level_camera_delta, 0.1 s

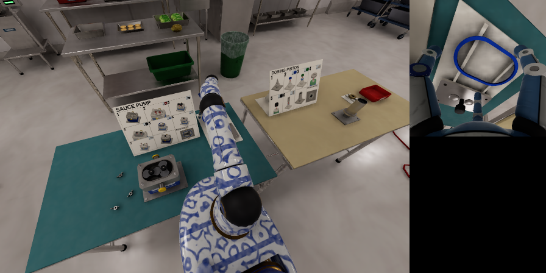R 39 749 726, 1 100 0, 93 -1 36, 140, tips 0 -78 147, 68 39 147, -67 39 146. Base. Head -20 54. Camera 809, 0 81 58, 100 0 0

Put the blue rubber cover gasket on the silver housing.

R501504501500501500501t500500500i500500500m500500500
